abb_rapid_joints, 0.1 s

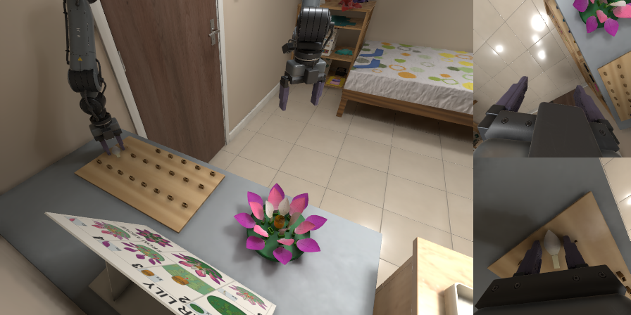R joints 36 78 -98 72 -28 5 70, 233 -639 822, 0 -1 -100, -33 95 -1, 43. L joints 24 -13 -25 88 -3 -115 30, 501 -4 1070, 0 0 -100, 0 -100 0, 94. Torso joints 596. Base. Camera 1059 -342 1421, -72 18 -67, 26 97 -2
T_ROB_R: MoveAbsJ [36.1,77.6,-97.7,72.1,-28.5,5.3,69.7], vmax, fine, tool0;
T_ROB_R: g_MoveTo 42.6;
T_ROB_L: MoveAbsJ [24.3,-13.3,-24.6,87.8,-2.7,-115.3,30.1], vmax, fine, tool0;
T_ROB_L: g_MoveTo 94.0;
Set_torso [595.6];
Set_base [0.0,0.0,0.0];

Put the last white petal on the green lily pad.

T_ROB_R: g_MoveTo 40.7;
